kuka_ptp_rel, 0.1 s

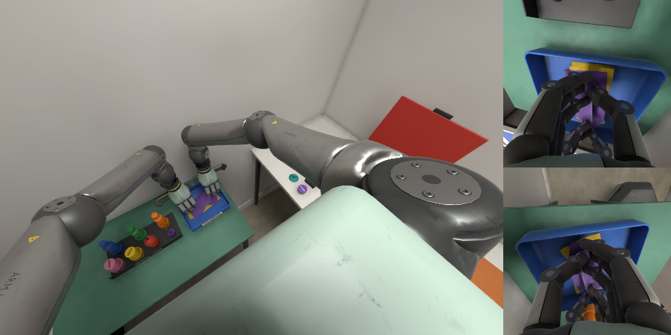R joints 68 10 -100 47 -72 3 -55, 547 -104 47, -20 6 -98, -98 -6 20, 0, tips 0 -7 145, 23 -1 145, 0 8 149, -23 -4 145. L joints 69 -5 -106 37 -70 10 -44, 538 8 45, -21 -8 -97, 98 3 -21, 0, tips 0 7 145, 23 -1 145, 0 -9 148, -23 0 145. Torso joints 872. Base. Camera 117 -41 808, 48 -32 -82, -55 -83 0

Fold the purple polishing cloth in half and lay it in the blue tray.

R: PTP_REL {A1 0.16, A2 1.67, A3 0.65, A4 3.63, A5 0.07, A6 -1.53, A7 1.65}
R: GRIP(0.5)
L: PTP_REL {A1 0.31, A2 1.85, A3 1.08, A4 4.27, A5 0.03, A6 -2.41, A7 2.19}
